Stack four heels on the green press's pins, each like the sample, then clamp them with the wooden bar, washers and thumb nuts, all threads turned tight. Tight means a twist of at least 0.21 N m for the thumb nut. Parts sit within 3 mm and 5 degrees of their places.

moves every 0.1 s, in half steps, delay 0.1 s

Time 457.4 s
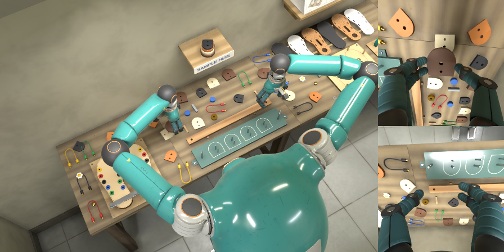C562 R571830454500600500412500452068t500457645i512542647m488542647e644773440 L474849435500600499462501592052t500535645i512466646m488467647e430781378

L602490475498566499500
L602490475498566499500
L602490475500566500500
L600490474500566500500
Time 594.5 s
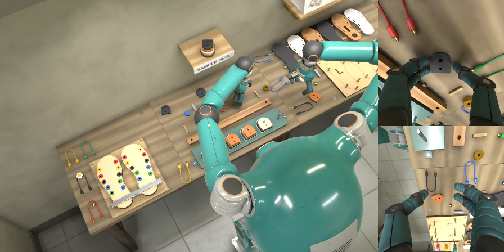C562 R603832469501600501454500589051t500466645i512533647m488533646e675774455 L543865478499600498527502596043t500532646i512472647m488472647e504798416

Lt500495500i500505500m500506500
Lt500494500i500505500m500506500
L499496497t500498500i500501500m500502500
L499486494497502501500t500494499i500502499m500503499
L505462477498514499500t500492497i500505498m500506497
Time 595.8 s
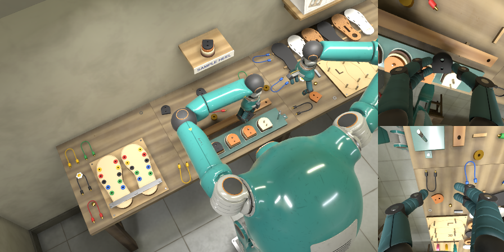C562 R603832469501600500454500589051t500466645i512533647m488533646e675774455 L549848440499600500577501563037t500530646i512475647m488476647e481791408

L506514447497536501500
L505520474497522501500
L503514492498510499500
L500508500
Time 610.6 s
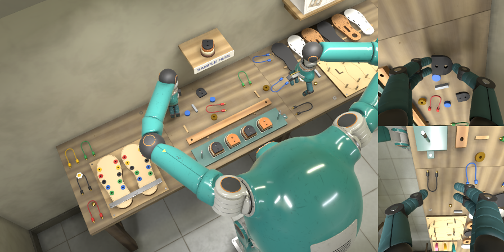C562 R603831468502600501452500588051t500465645i512533647m488533647e675774455 L474856456500600499478501598039t500531645i512475646m488475646e454794384

L615486431498486499500i500506499
L617484432498488499500
L617484432498488499500
L615482431498488499500
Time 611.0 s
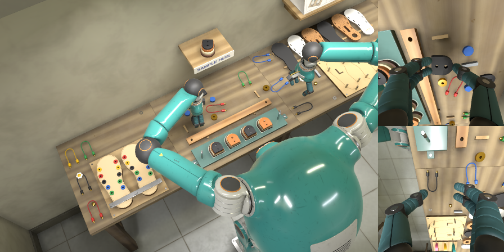C562 R603831468502600501452500588051t500465645i512533647m488533647e675774455 L499852441500600499468501595039t500531645i512475646m488475646e453794383

L614480433498486499500
L614480433498486499500
L610484435498486499500
L583496451498486499500
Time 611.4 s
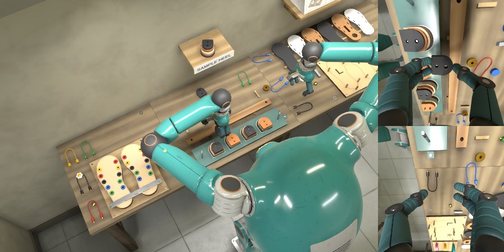C562 R603831468502600501452500588051t500465645i512533647m488533647e675774455 L524847426500600499459501591039t500531645i512475646m488475646e459796390

L554510468498488499500
L525516483
L509514494
hold
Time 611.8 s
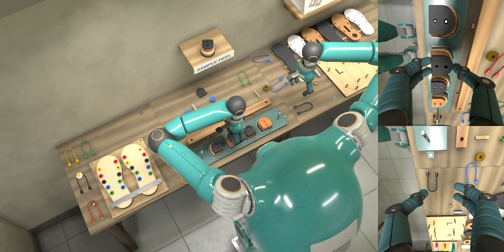C562 R603831468502600501452500588051t500465645i512533647m488533647e675774455 L531850421500600498454501589039t500531645i512475646m488475646e463799393

L499502502500498500500
hold
hold
L500500500
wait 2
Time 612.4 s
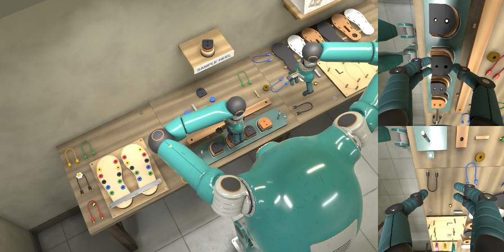C562 R603831468502600501452500588051t500465645i512533647m488533647e675774455 L531850422500600498453501588039t500531645i512475646m488475646e463799393

L502504497501500498500
L502508494
L500506496501502498500
L501504498
L501504498500500500500
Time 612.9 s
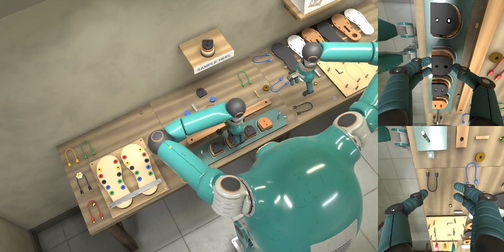C562 R603831468502600501452500588051t500465645i512533647m488533647e675774455 L532851421501600499454501589039t500531645i512475646m488475646e462800392

L501506498
L500506500
L500508500
L500508500
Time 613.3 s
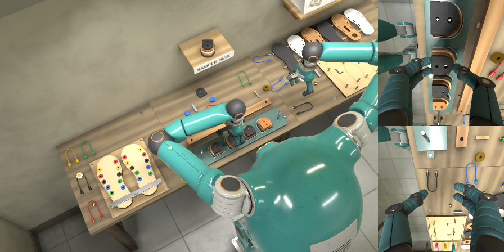C562 R603831468502600501452500588051t500465645i512533647m488533647e675774455 L532852421501600499454501589039t500531645i512475646m488475646e462801392

L500506500t500494499i500505499m500505499
Lt500498500i500502500m500502500
L500502500t500501500i500499500m500499500
Lt500502500i500498500m500498500
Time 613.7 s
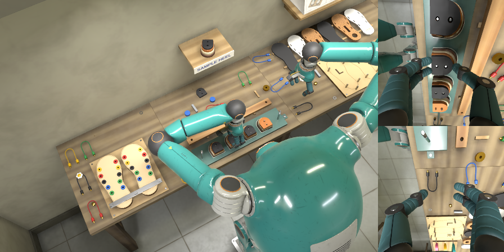C562 R603831468502600501452500588051t500465645i512533647m488533647e675774455 L532853421501600499454501589040t500531645i512474646m488474647e462801392

Lt500503500i500497500m500497500
Lt500503500i500497500m500497500
hold
Lt500500499i500496500m500496500
L500492500t500499500
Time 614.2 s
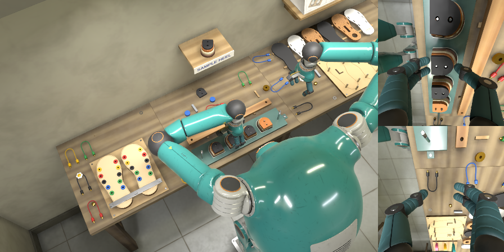C562 R603831468502600501452500588051t500465645i512533647m488533647e675774455 L532854421501600499454501589048t500535645i512470647m488470647e462801392

L500482500
L500480500
L500486500i500499500m500499500
hold
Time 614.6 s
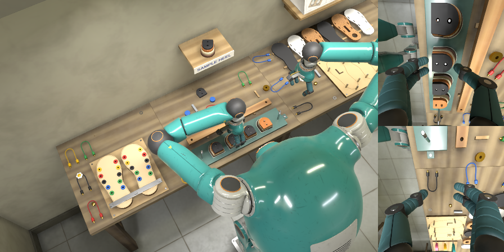C562 R603831468502600501452500588051t500465645i512533647m488533647e675774455 L532850421501600499454501589049t500534645i512468647m488468647e462799393

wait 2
Lt500502501i500498501m500498501
Lt500512504i500488503m500488503
Lt500527504i500475503m500476503
Lt500533501i500464500m500464500
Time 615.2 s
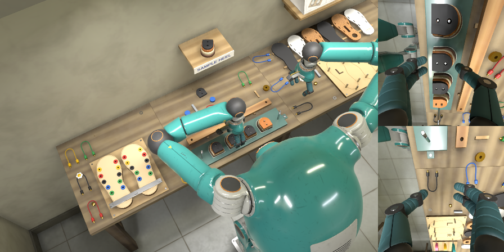C562 R603831468502600501452500588051t500465645i512533647m488533647e675774455 L532850421501600499454501589071t500545649i512457649m488457650e462799393

Lt500530497i500473498m500473498
Lt500517496i500481496m500480496
Lt500509497
hold
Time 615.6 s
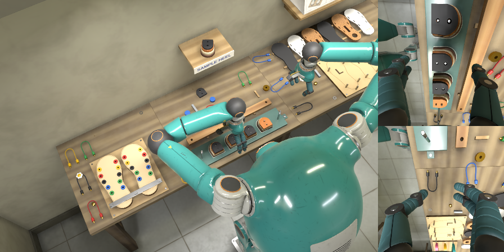C562 R603831468502600501452500588051t500465645i512533647m488533647e675774455 L532850421501600499454501589126t500574646i512428647m488428647e462799393

Lt500502499
L500496500500502500500t500492500i500509500m500508500
L499490502500506500500t500488500i500513500m500512500
L497484505500516500500t500488500i500512500m500512500
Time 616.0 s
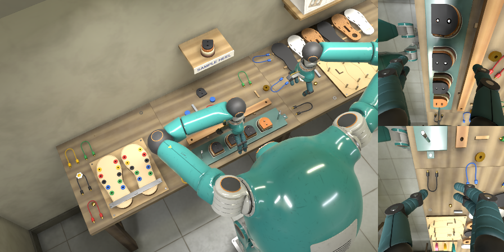C562 R603831468502600501452500588051t500465645i512533647m488533647e675774455 L532849421501600499456501590117t500568646i512435647m488433647e462799393

L495480511500528500500t500491499i500511499m500511499e499476502
L490480522502542501500t500493500i500512500m500511500
R500500500 L483482534505550503500t500494500i500512500m500512500
L477490543507552507500t500494500i500513498m500512500
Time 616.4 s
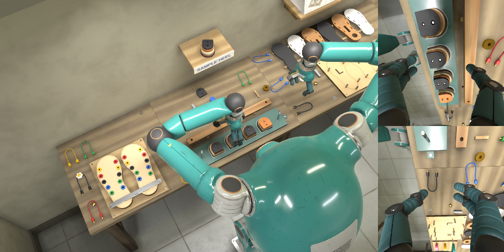C562 R603831468502600501452500588051t500465645i512533647m488533647e675774455 L530845425500600501483499599093t500558646i512449647m488447647e462794393

L474492552511552509500t500493500i500512494m500512497
L472496558512550510500t500492499i500513488m500512491
L470502562513548513500t500492499i500511486m500513485
L468506565512546515500t500491497i500504493m500506491
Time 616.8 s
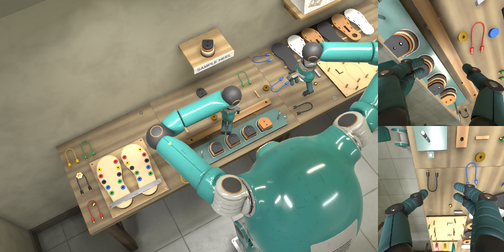C562 R603831468502600501452500588051t500465645i512533647m488533647e675774455 L523844438494599510522491597068t500549645i512465636m488463639e462791394

L467506567511544516500t500490493i500503494m500503493
L467508569511542516500t500490490i500501498m500502496
L466512571511540516500t500492490m500502497
L464514572510538518500
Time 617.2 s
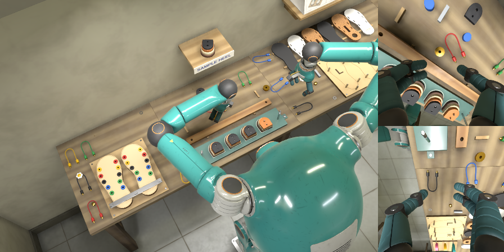C562 R603831468502600501452500588051t500465645i512533647m488533647e675774455 L516846454487597521552489585052t500537636i512468631m488468631e464789396

L464516572509538520500t500497495
L465518573509536520500t500498497
L465520573507534519500t500499502i500502499m500502499
L465522573507534519500t500501502i500500499m500500499
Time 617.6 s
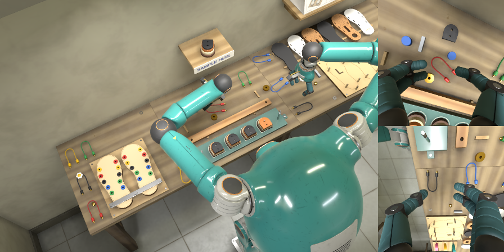C562 R603831468502600501452500588051t500465645i512533647m488533647e675774455 L508851470480593530574494567048t500534631i512468631m488468631e467789399

L465524573506536520500t500499498i500499500m500499500
L466528568504534519500i500499500m500499500
L469530559503530518500t500499497
L477528543502524515500
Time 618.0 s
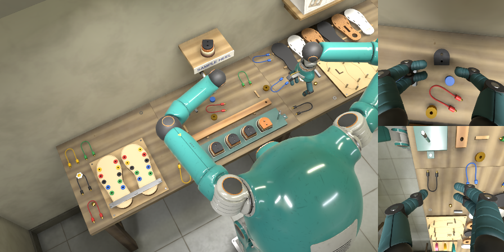C562 R603831468502600501452500588051t500465645i512533647m488533647e675774455 L500856485476589538589505546048t500533630i512468630m488468630e472791402

L487524527500518512500
L493518515499514509500
L496512507500508504500
L499508502
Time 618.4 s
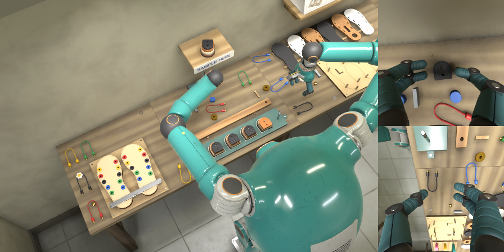C562 R603831468502600501452500588051t500465645i512533647m488533647e675774455 L498861489474588540593511536048t500533630i512468630m488468630e474792404

L500504500500502500500
hold
hold
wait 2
L500510500500496500500
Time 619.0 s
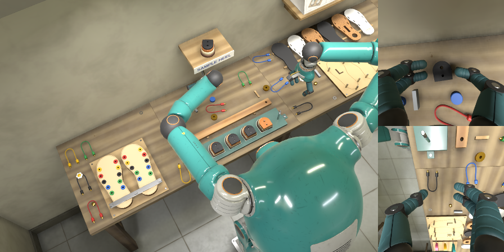C562 R603831468502600501452500588051t500465645i512533647m488533647e675774455 L498861489474588541593511535048t500533630i512468630m488468630e474793404

L500522500500494500500
L502530501
L499528502502498501500
L500522500
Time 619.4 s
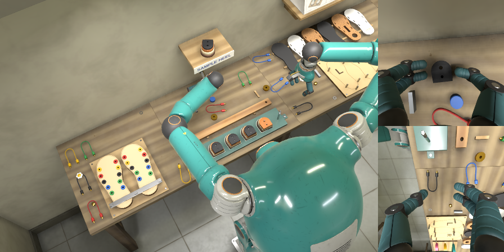C562 R603831468502600501452500588051t500465645i512533647m488533647e675774455 L498866489473588540592511538048t500533630i512468630m488468630e476796404

L500514500
L500506500
hold
Lt500497500i500504500m500504500
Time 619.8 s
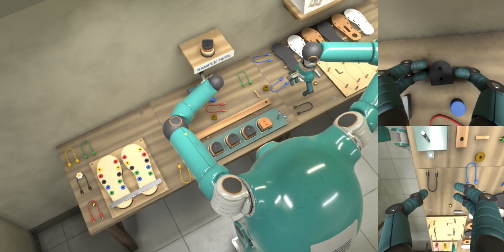C562 R603831468502600501452500588051t500465645i512533647m488533647e675774455 L498868489473587541592511538048t500533629i512468630m488468630e476797404

Lt500496500i500505500m500505500
hold
Lt500494500i500505500m500505500
Lt500497500i500501500m500501500
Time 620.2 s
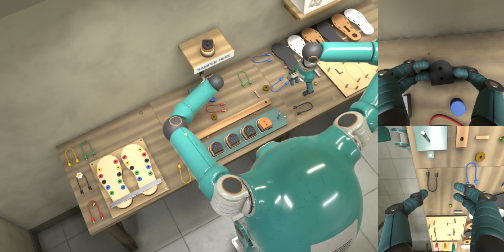C562 R603831468502600501452500588051t500465645i512533647m488533647e675774455 L498868489473587540592511538039t500529629i512473630m488472630e476797404

Lt500496499i500501499m500502499
hold
Li500501500m500503499
Lt500498500m500502500
Lt500499500i500500501
hold
Lm500503500
L500494500
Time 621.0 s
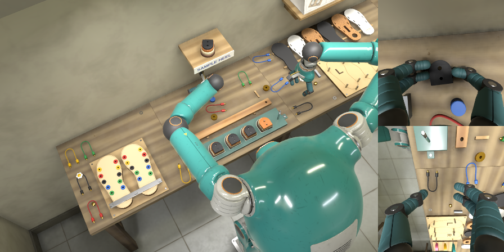C562 R603831468502600501452500588051t500465645i512533647m488533647e675774455 L498868489473587540592511538037t500527629i512474630m488472630e476797404

L500488500
L501482503
L502482501
L500486500
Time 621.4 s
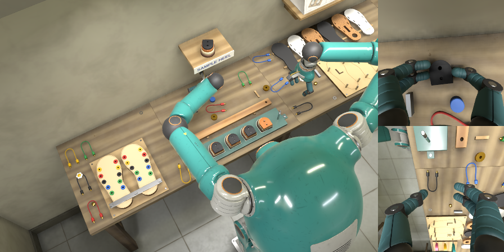C562 R603831468502600501452500588051t500465645i512533647m488533647e675774455 L498865489473587540592511538037t500528630i512474630m488472631e475795404

L500492500
L500496500
hold
hold
L500490500
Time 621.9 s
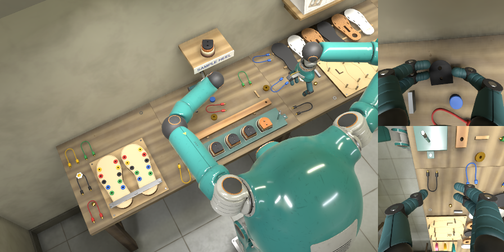C562 R603831468502600501452500588051t500465645i512533647m488533647e675774455 L498864489473587540592511538037t500528630i512474630m488472631e475794404

L506480494
L534472477499502502500
L564472456
L588480440499504502500
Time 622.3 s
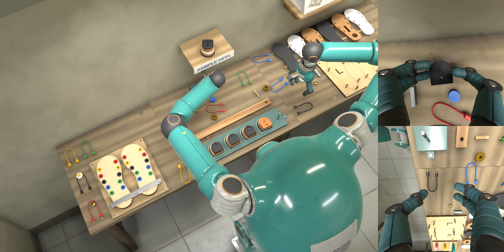C562 R602831468502600501452500588051t500465645i512533647m488533647e675774455 L503859486472587540592512537037t500528630i512474630m488472631e474791404

L599490431497504501500e516490512
L603494428497504501500e526492519
L603494428t500497499i500501499m500503498
L605492429497504501500
